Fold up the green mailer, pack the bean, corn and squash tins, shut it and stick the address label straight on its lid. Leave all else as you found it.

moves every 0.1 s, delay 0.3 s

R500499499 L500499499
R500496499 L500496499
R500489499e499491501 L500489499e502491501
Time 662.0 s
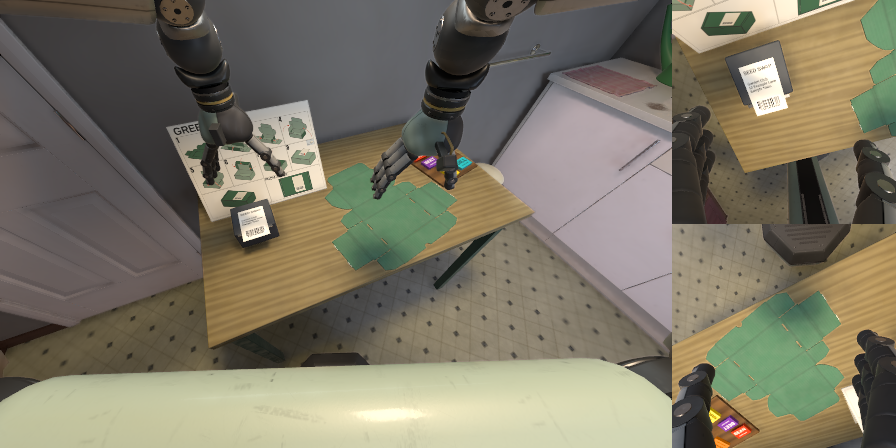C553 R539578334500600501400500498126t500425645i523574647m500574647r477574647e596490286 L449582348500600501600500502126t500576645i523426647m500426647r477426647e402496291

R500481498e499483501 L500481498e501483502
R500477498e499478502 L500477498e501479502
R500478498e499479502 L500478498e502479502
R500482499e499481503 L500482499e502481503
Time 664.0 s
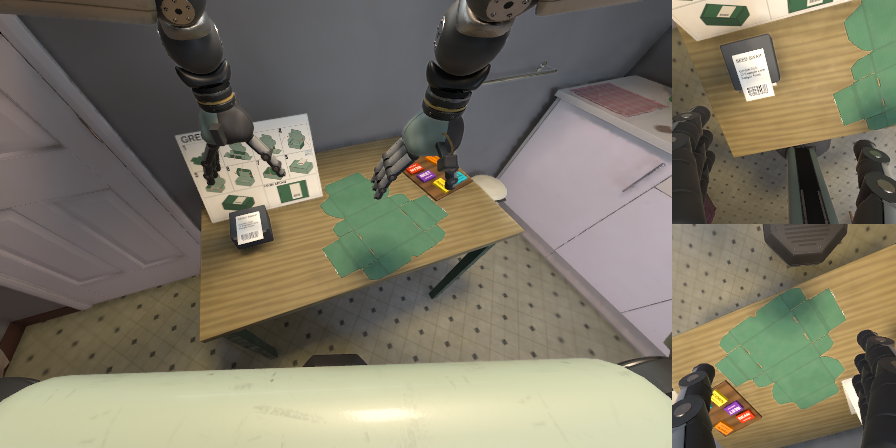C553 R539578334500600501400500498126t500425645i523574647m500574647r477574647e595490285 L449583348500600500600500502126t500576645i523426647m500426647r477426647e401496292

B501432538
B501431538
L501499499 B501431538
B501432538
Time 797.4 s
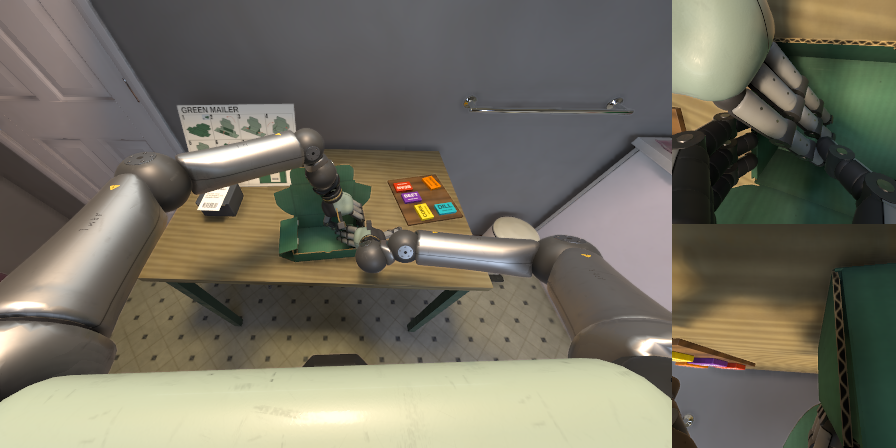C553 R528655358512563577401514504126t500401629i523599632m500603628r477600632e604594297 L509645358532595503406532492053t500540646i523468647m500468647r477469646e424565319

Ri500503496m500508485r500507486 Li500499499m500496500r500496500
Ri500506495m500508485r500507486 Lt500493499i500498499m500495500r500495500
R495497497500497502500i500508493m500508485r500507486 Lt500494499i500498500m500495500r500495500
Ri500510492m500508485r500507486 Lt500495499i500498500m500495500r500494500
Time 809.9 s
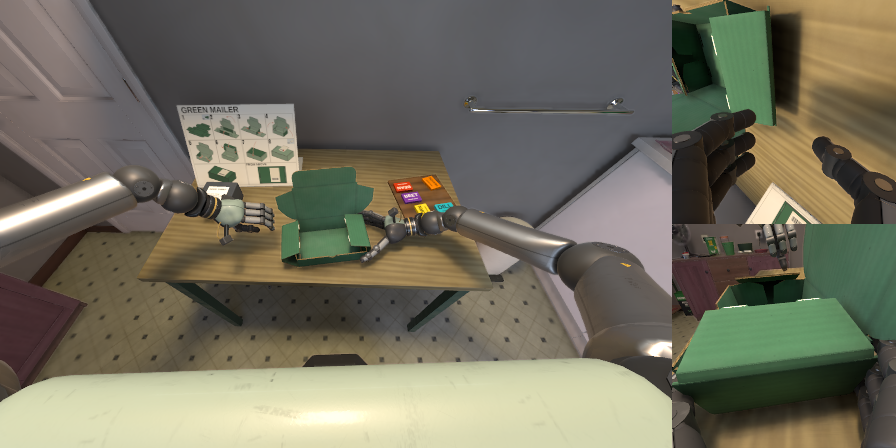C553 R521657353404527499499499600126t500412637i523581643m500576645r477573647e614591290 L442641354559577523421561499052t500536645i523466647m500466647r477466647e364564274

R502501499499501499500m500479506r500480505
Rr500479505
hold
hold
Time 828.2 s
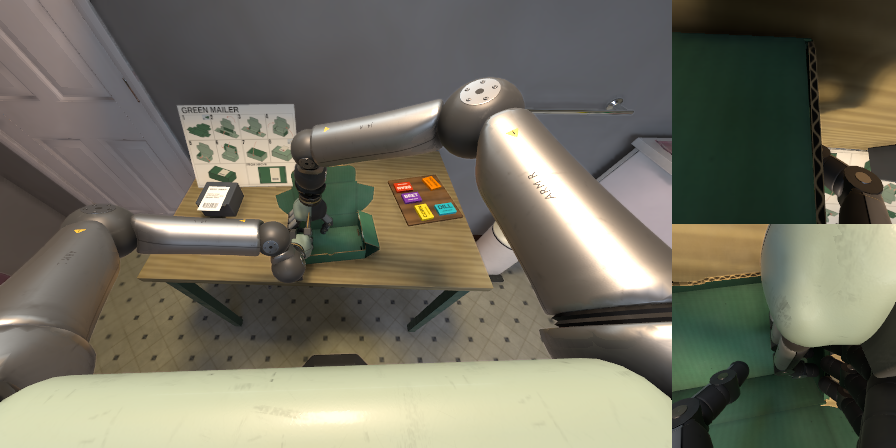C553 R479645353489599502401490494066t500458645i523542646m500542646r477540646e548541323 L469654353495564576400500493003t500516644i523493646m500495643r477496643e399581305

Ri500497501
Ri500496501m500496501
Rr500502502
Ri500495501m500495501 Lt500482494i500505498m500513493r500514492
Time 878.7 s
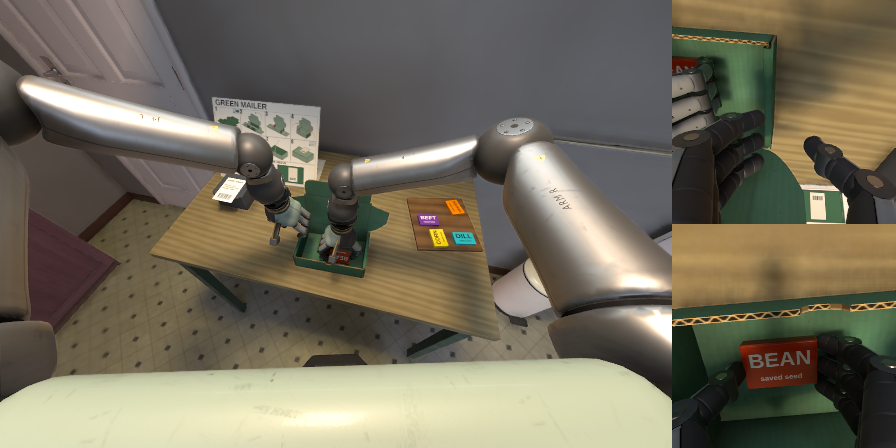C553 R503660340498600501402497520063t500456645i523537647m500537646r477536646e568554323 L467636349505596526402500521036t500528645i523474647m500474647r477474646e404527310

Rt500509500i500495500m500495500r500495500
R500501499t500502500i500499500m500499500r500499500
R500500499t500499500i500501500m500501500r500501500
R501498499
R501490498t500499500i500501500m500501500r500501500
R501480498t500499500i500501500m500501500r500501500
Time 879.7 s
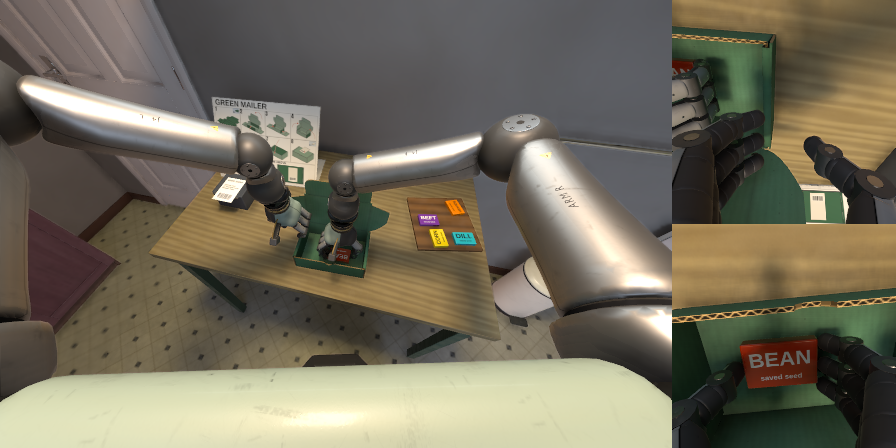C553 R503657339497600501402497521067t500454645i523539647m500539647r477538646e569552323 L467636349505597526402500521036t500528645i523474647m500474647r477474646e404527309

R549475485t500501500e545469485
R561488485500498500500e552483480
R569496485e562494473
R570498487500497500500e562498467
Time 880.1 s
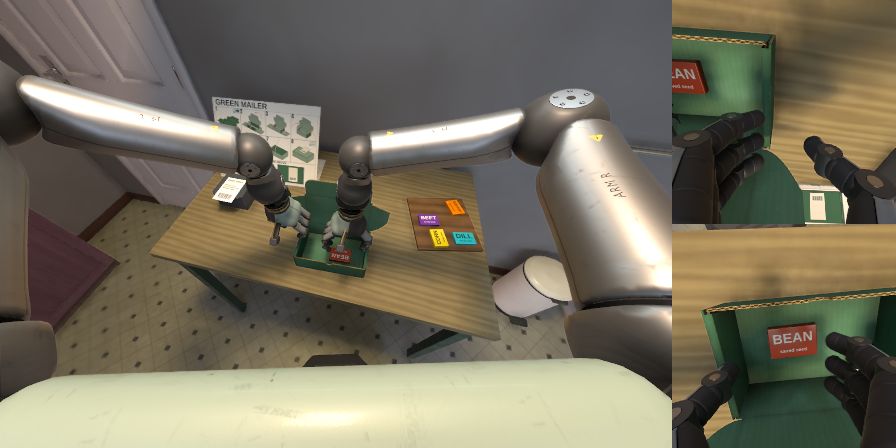C553 R512640336496600501402496520080t500449645i523547647m500547647r477547647e584538319 L467635349505596526402500521036t500528645i523474647m500474647r477474646e405527309

R568499492500496500500e555500464
R565499501499495499500
R563501518499495499500
R559503533500494500500
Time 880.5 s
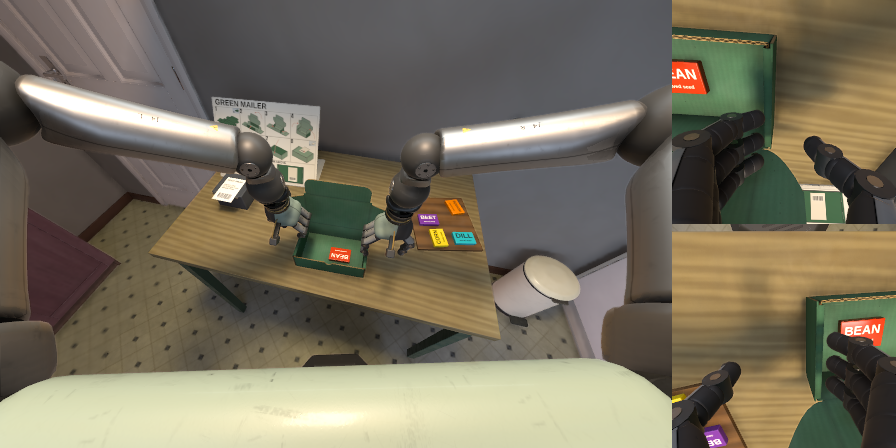C553 R541637330496600501401496517079t500450645i523547647m500547647r477547646e610536304 L467635349505597526402500521036t500528645i523474647m500474647r477474646e404526309

R553505536500494500500
R543507531500495499500
R536508529501496499500
R531509526501496499500
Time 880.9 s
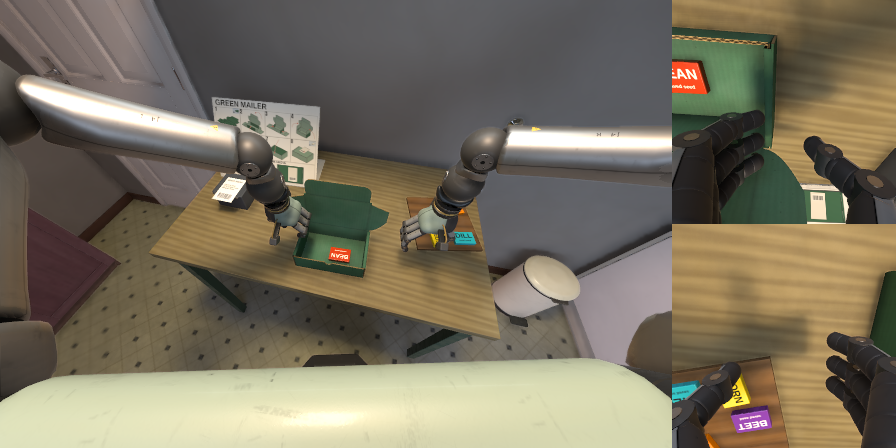C553 R568639339495600500400495509079t500450645i523547647m500547647r477547646e622538293 L467635350505596526402500521036t500528645i523474647m500474647r477474646e404527310

R524509521501495499500
R516507515501496499500
R508503508
R502500502500499500500
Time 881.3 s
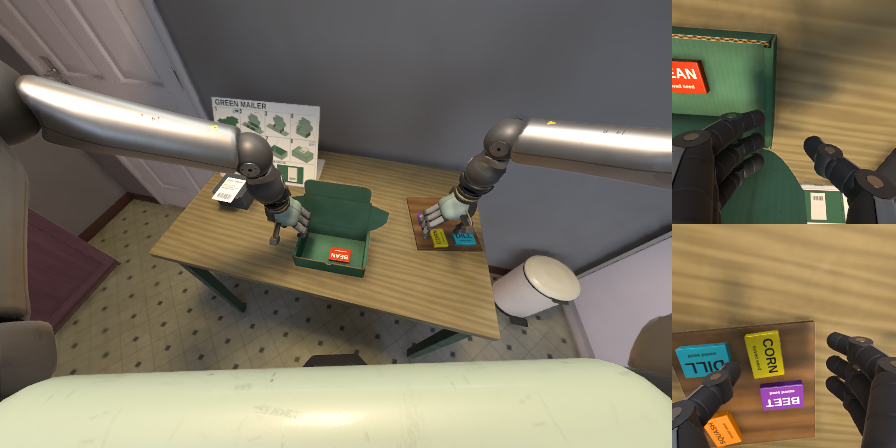C553 R584643351496600500400496502079t500450645i523547647m500547647r477547646e622540294 L467635349505596526402500521036t500528645i523474647m500474647r477474646e404527310

hold
hold
hold
hold
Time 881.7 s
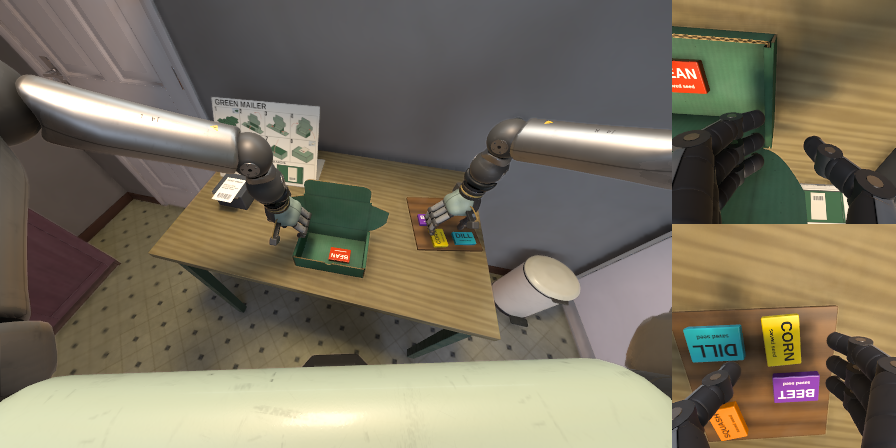C553 R588644354496600500400496499079t500450645i523547647m500547647r477547646e621541295 L467635349505596526402500521036t500528645i523474647m500474647r477474646e404527309

R498504499t500505500i500497500m500496500r500496500
R498509498t500506500i500495500m500495500r500495500
R498514498m500495500r500495500
R498516498i500495500m500495500r500495500
R498517498t500503500i500495500m500495500r500495500
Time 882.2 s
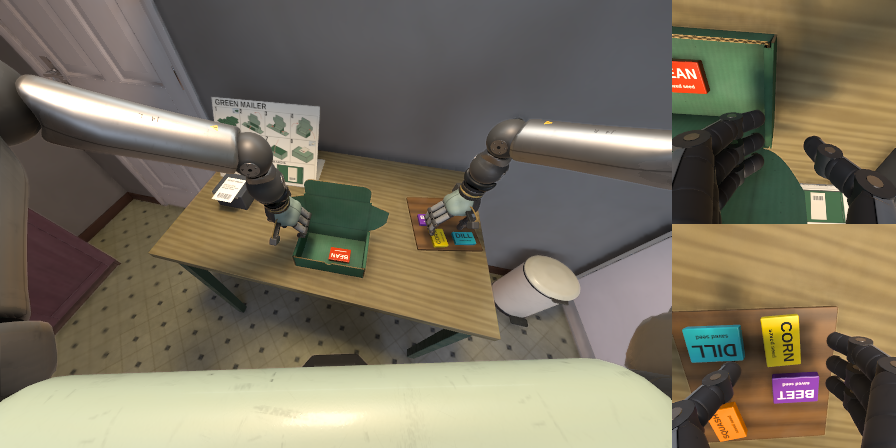C553 R588645355496600500400496498078t500451645i523547647m500547647r477547646e621541295 L467635349505596526402500521036t500528645i523474647m500474647r477474646e404527310

R498517498t500504500i500495500m500495500r500495500
R498515498t500505500
R498512499t500503500i500499500m500499500r500499500
R499510499t500509500i500495500m500495500r500495500
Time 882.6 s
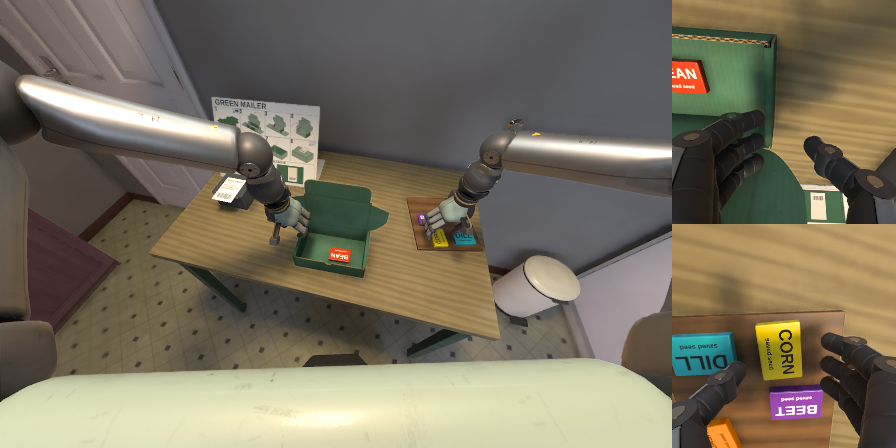C553 R587652354496600499400496498067t500456645i523541647m500541647r477541646e620545296 L467635349505596526402500521036t500528645i523474647m500474647r477474646e404527310

R500508499t500502500i500499500m500499500r500499500e497503504
R499506498e498502503
R498506498500500501500e499503502
Rm500501500r500501500e499501502
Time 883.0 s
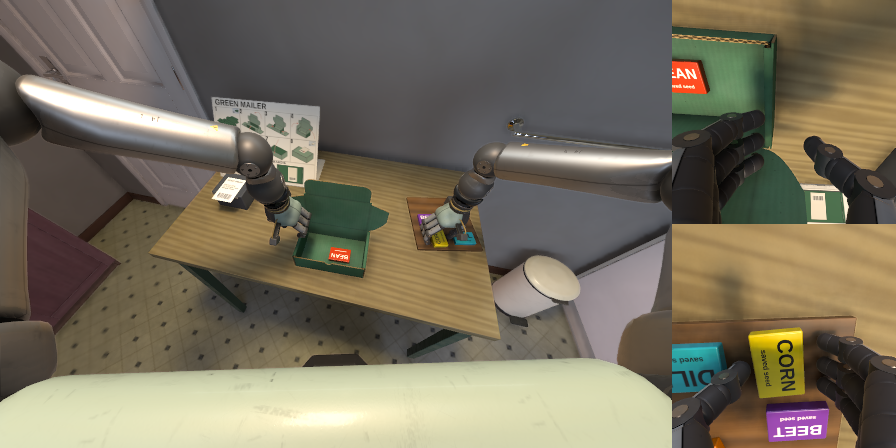C553 R587658354497600500400497499059t500460645i523537647m500537647r477537647e619548298 L467635349505596526402500521036t500528645i523474647m500474647r477474646e404527310

Rt500501501
hold
R500505498t500502501i500498500m500498500r500498500
R500503498t500506501i500495500m500495500r500495500
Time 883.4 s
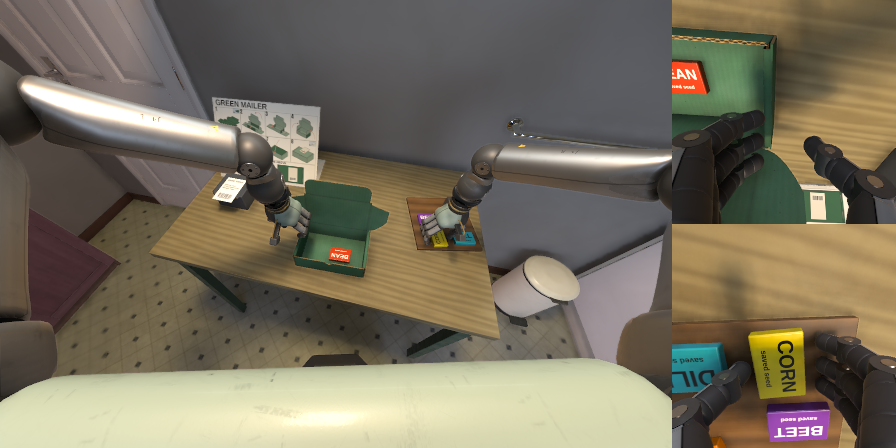C553 R587659355498600500400498499059t500460644i523537647m500537647r477537647e619547299 L467636350505596526402500521036t500528645i523474647m500474647r477474646e404527310

R500501498t500509501i500491500m500491500r500491500
R499500498t500512500i500494500m500490500r500490500
R498500498i500495500m500495500r500495500
R498500498t500505500i500495500m500496500r500496500
Ri500498500m500499500r500499500
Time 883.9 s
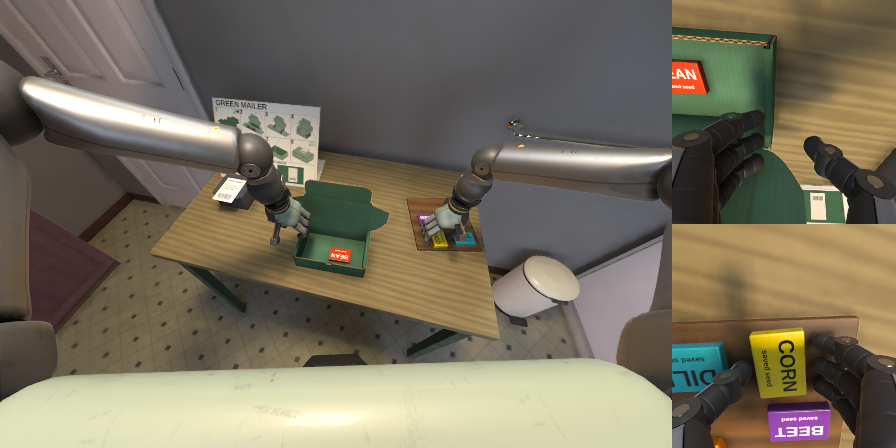C553 R587659354498600500400498499052t500462645i523532647m500531647r477532647e619547299 L467636350505596526402500521036t500528645i523474647m500474647r477474646e404527310

Rt500507498i500497499m500495499r500496499
Rt500512497i500496498m500493498r500494498
R499499498t500514496i500495498r500493498
R499493499t500514497i500494499m500492499r500492499
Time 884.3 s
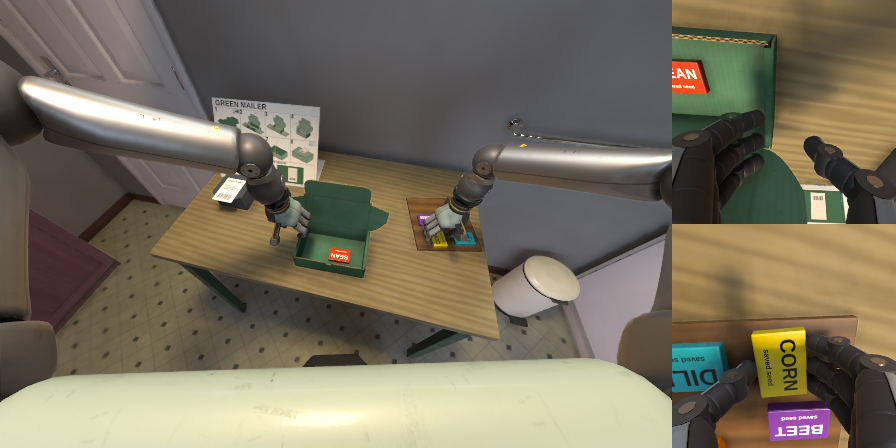C553 R587658354497600500400497499043t500467645i523528647m500528647r477528647e619547298 L467636349505596526402500521036t500528645i523474647m500474647r477474646e404527310

R499484499r500493499
R499476499m500492498
R497471497
R487471487500502500500
R474472477500505500500
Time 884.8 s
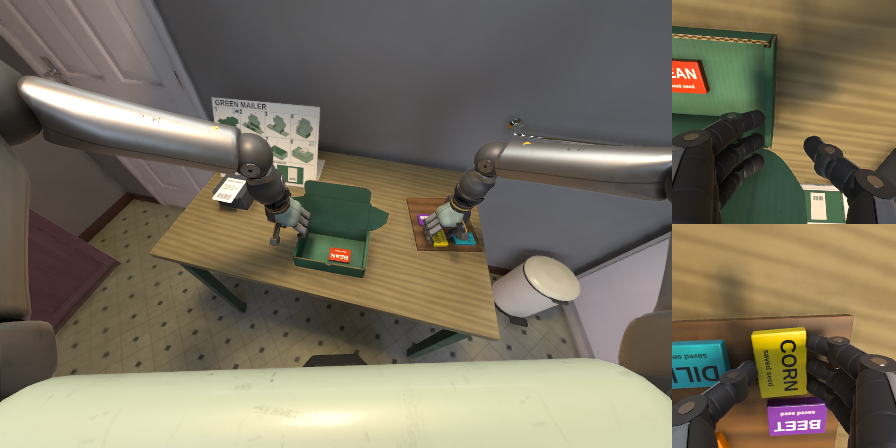C553 R587656354497600500400497499042t500468645i523528646m500527647r477527647e620546297 L467636349505597526402500521036t500528645i523474647m500474647r477474646e404527309

R457476464500507500500
R443481455499507499500e493490506
R437487454499507499500
R436493460499507500500
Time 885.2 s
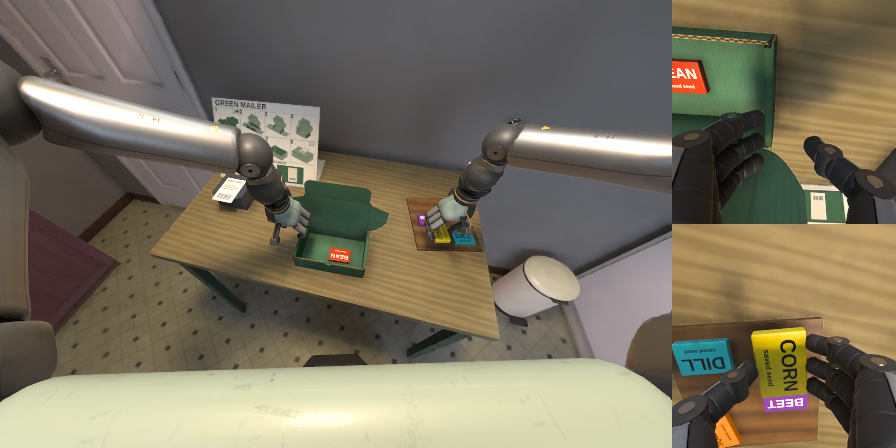C553 R581644349496600500400496502042t500468645i523527646m500527647r477527647e622541294 L467636349505596526402500521036t500528645i523474647m500474647r477474646e404527310

R437497476499506501500
R439499494500505500500e455498536
R438500505500504500500e447498536
R436501510e442502533
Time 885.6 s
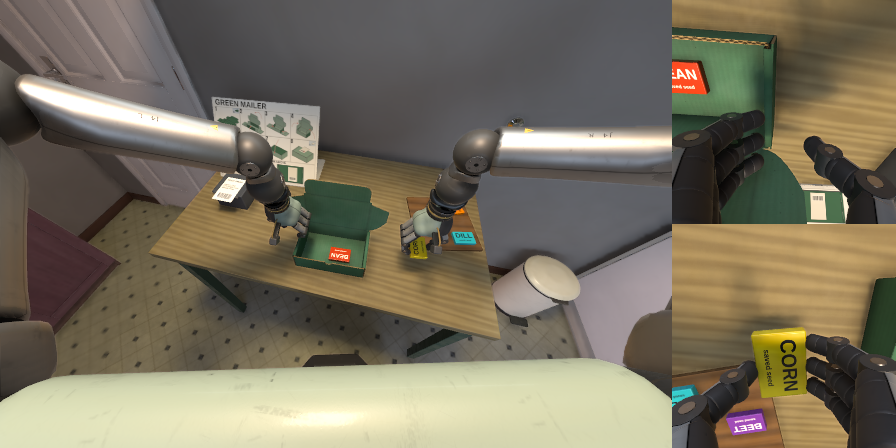C553 R555637332497600501401497513042t500468645i523527646m500527646r477527647e617538299 L467635349505596526402500521036t500528645i523474647m500474647r477474646e404527310

R439502510499502501500e443505527
R444503510500502501500e446506521
R452510511e454509515
R460517511
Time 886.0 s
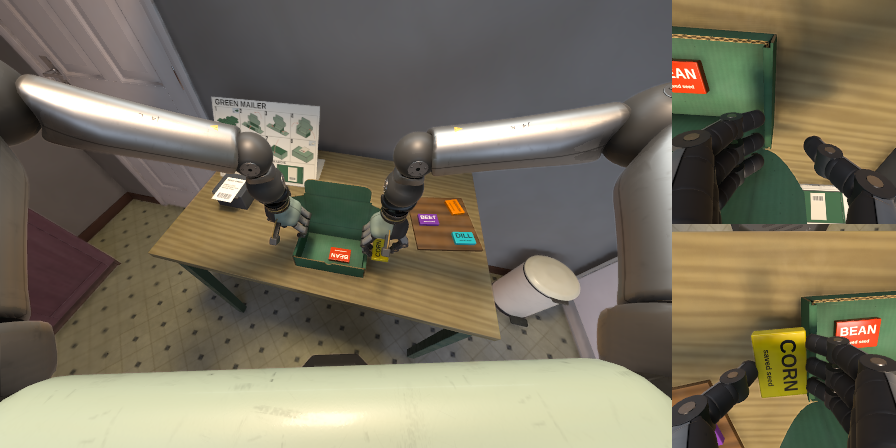C553 R524638333497600500402497519042t500468645i523527646m500527646r477527647e589538317 L467635349505596526402500521036t500528645i523474647m500474647r477474646e404527309

R474523508500501500500
R486526506
R496526502
R500523500
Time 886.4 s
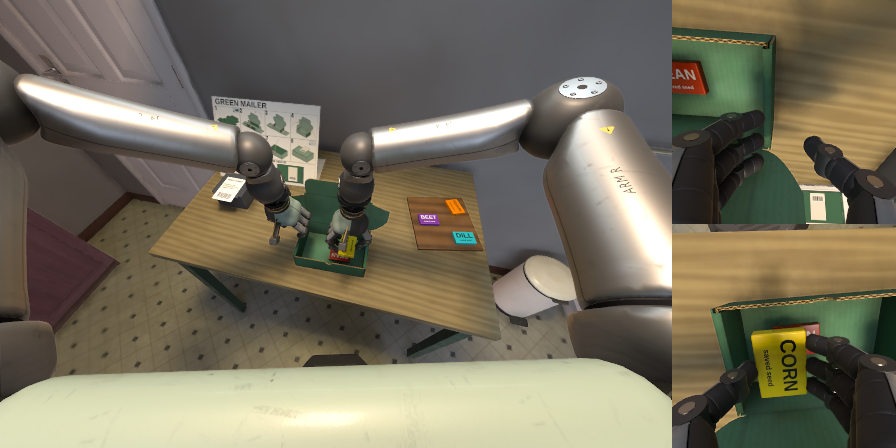C553 R507642338497600500402497520042t500468645i523527646m500527646r477527647e575541321 L467635349505597526402500521036t500528645i523474647m500474647r477474646e404526309

R501519499
R501515498
R500507499
hold
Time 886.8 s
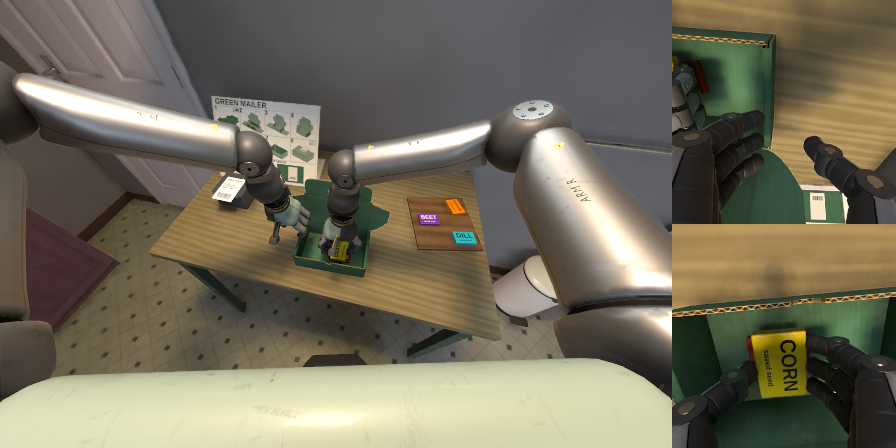C553 R503653339497600500402497521042t500468645i523527646m500527646r477527647e569548323 L467635349505596526402500521036t500528645i523474647m500474647r477474646e404526309

hold
R501503499
Rt500510498i500496499m500494499r500494499
Rt500503500i500498500m500498500r500498500
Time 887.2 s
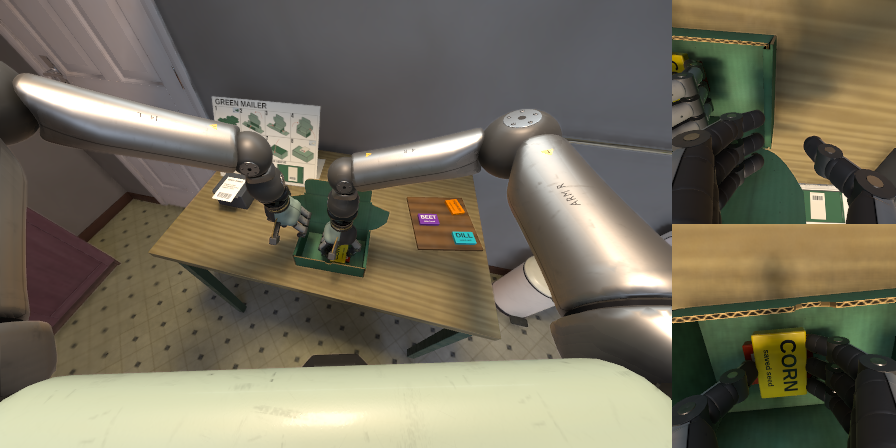C553 R503656340497600501402497521042t500468645i523527646m500527646r477527647e568551323 L467635350505596526402500521036t500528645i523474647m500474647r477474646e404526310

R501502499t500499500i500501500m500501500r500501500 L501498499
hold
R501500499t500499500i500501500m500501500r500501500 L501498500
R501492499t500499500i500501500m500501500r500501500 L500498500
R502482499t500497500i500503500m500503500r500503500e505487500
R502471498t500493500i500508500m500508500r500509500e506480499
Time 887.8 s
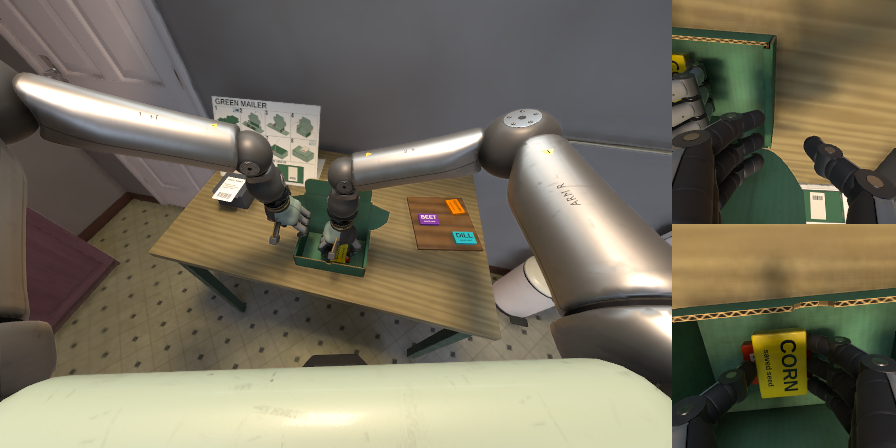C553 R503656340497600501402497521044t500467644i523529647m500529647r477529647e568551323 L467634349505596526402500521036t500528645i523474647m500474647r477474646e404526310

R506466497t500492500i500509500m500509500r500509500e511478498
R524468490500499500500t500494500e527481494
R544470485t500498500r500504500e545482488 L501500499
R560481484500498500500e558487481
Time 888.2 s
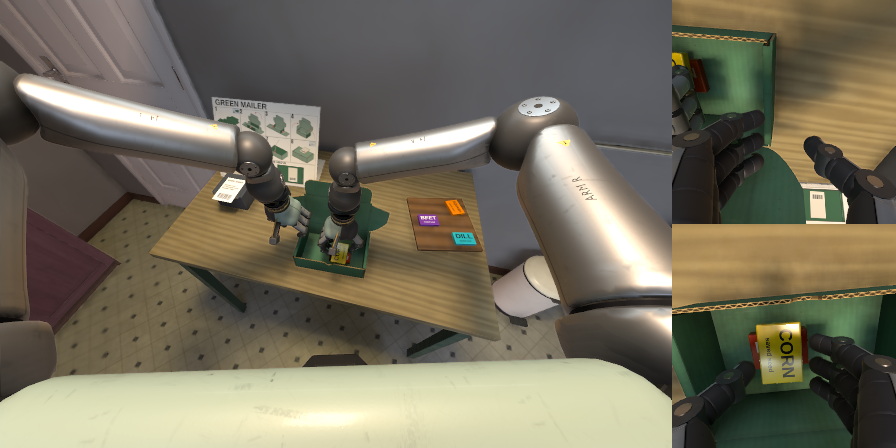C553 R503648339497600501402497521052t500463645i523533647m500533647r477533647e570546323 L467635349505596526402500521036t500528645i523474647m500474647r477474646e404526309

R569491485500497500500m500501500e562493475
R571497485500496500500e562496469 L501499499
R569498487500496500500 L501501499
R564499496499495500500 L503503499
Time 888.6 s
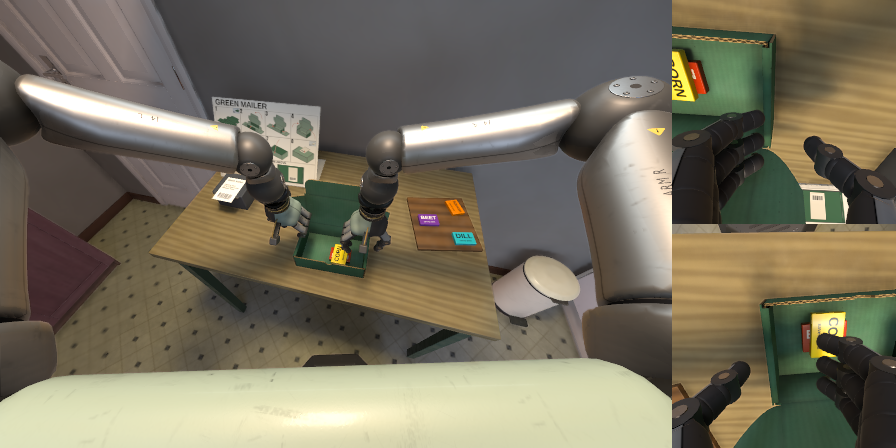C553 R523638334496600501402496518061t500459645i523538647m500538647r477538647e588538317 L467635349505596526402500521036t500528645i523474647m500474647r477474646e404526309

R560500509499494499500 L507505499
R559501528500494499500e524500477 L511511499
R558502543500494500500e513498486 L512516500
R556502552500494500500 L508519500
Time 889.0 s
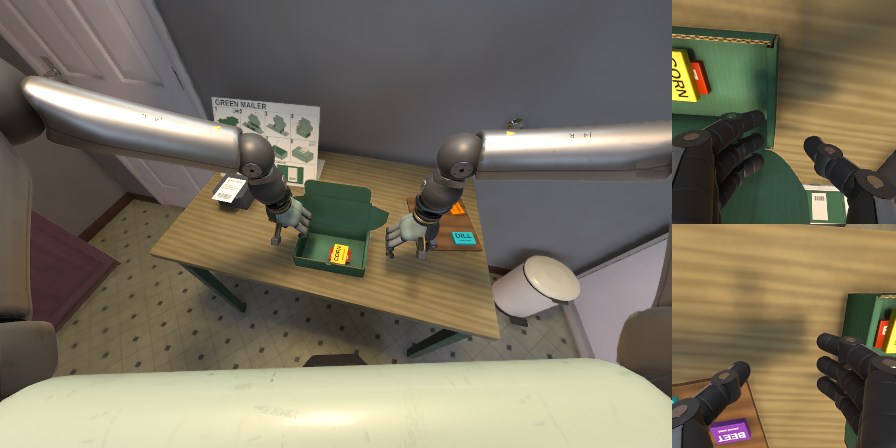C553 R552638331496600500401496511061t500459645i523538647m500538647r477539647e614538302 L468636350505596526402500521036t500528645i523474647m500474647r477474646e405527310

R551502551500494499500 L502519499
R544502546501495499500 L499518499
R536502539501496499500 L498517499
R533503538501496499500 L499515498
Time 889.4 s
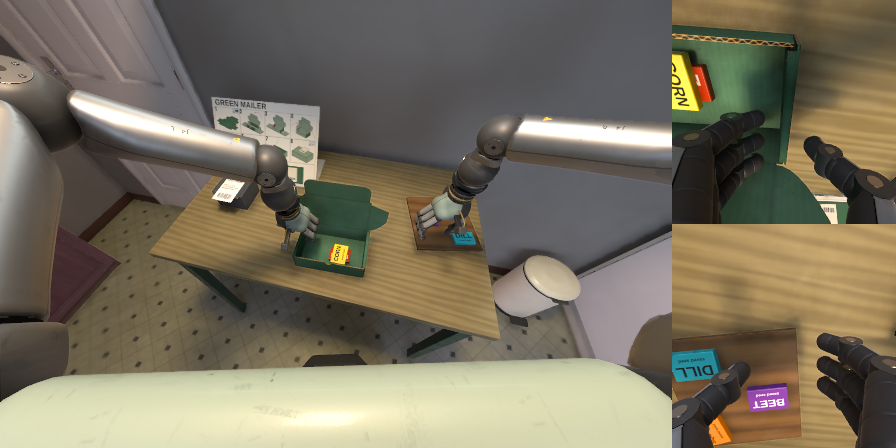C553 R580639352496600499400496502061t500459645i523538647m500538647r477539647e620538295 L472644350505597525402500521036t500528645i523474647m500474647r477474646e410533314

R533505538501496500500 L499511498
R533506538501496500500 L499506499
R530506537501496499500
R526506533501497499500
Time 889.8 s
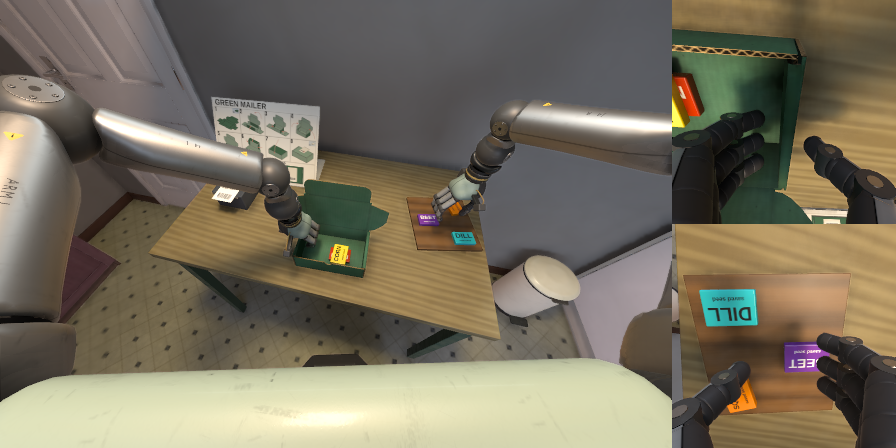C553 R597641369496600499400496495061t500459645i523538647m500538647r477539647e614540302 L472651349505597526402500521036t500528645i523474647m500474647r477474646e411538315

R521505527500497499500
R516504521500497499500
R510503516501497500500
R505500508
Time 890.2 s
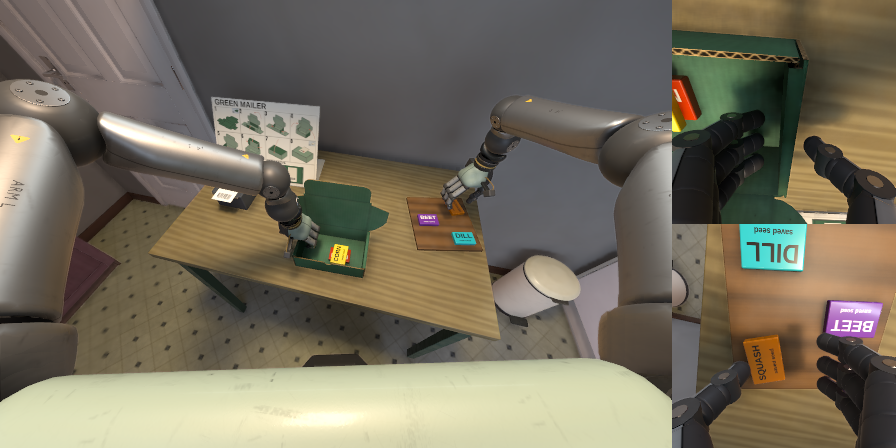C553 R608643382496600499401496491061t500459645i523538647m500538647r477539647e604545310 L472651349505597526402500521036t500528645i523474647m500474647r477474646e410538315

R501498501501499499500
L500499498
hold
L499500499
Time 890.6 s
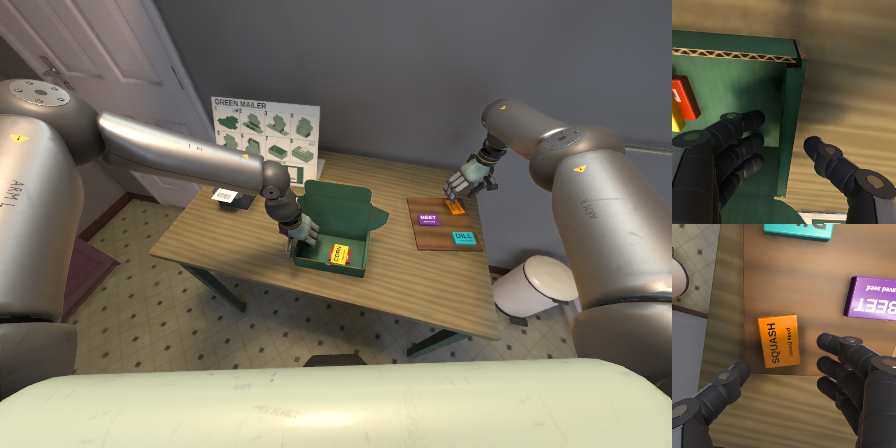C553 R612644388496600499401496487061t500459645i523538647m500538647r477539647e589554317 L472651349505597526402500521036t500528645i523474647m500474647r477474646e411538314

hold
hold
R498498495 L499500499
hold
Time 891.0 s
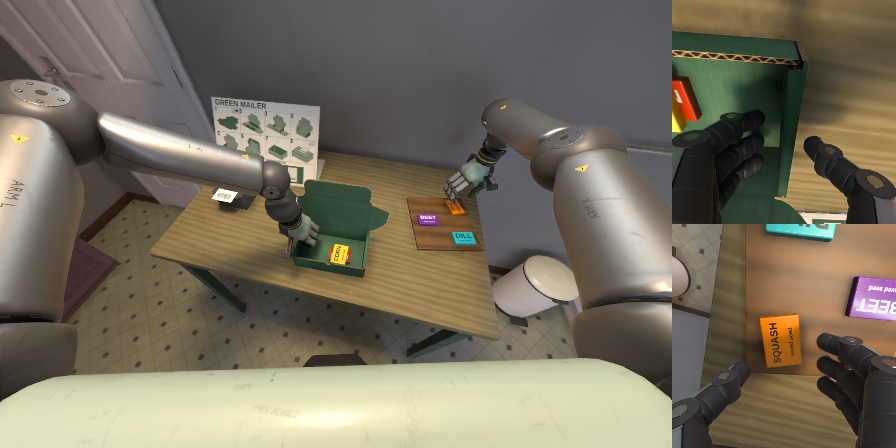C553 R612644388496600499401496486061t500459645i523538647m500538647r477539647e589554318 L472651349505596526402500521036t500528645i523474647m500474647r477474646e411538315

hold
hold
R498508497 Lt500498500i500502500m500502500r500501500
R499517497500499500500 Lt500495500i500505500m500506500r500505500
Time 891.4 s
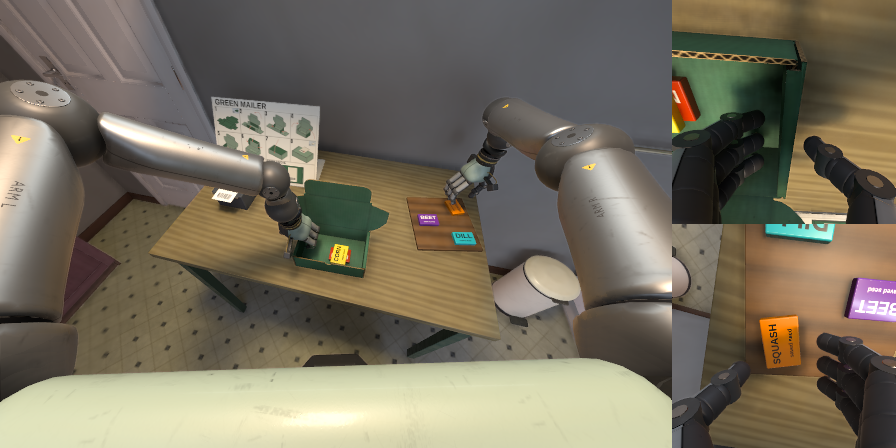C553 R612644388497600499401496487061t500459645i523538647m500538647r477539647e590553317 L472652349505596526402500521036t500528645i523474647m500474647r477474646e410538315

R499522497 Li500505500
R499523498501499500500 Lt500495500i500505500m500506500
R499521497 L499500499t500495500i500505500m500506500r500505500
R499516496 Lt500495500i500505500m500506500
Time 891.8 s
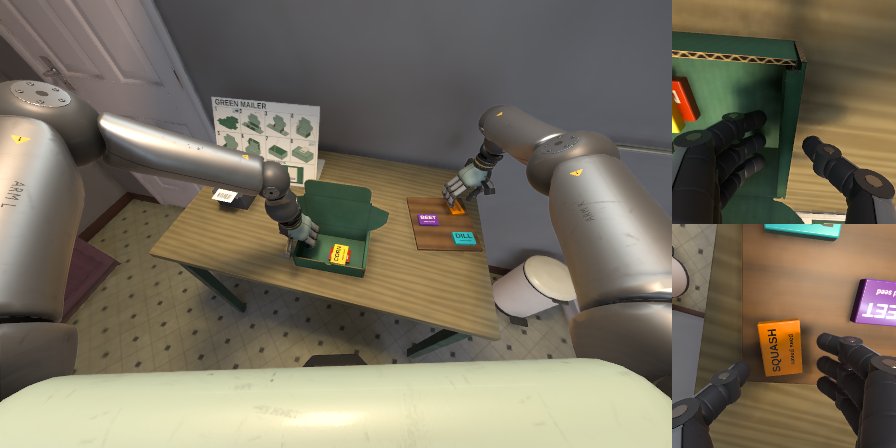C553 R612649388496600499401496486061t500459645i523538647m500538647r477539647e589556317 L472652349505596526402500521031t500525645i523476647m500477647r477476646e411538315

R499510497 Lt500495500i500505500m500506500r500504500
R498508497 L500500499t500495500i500505500m500506500r500505500
R498508497t500499501 Lt500495500i500505500m500506500e503499501
Lt500495500i500505500m500506500r500505500
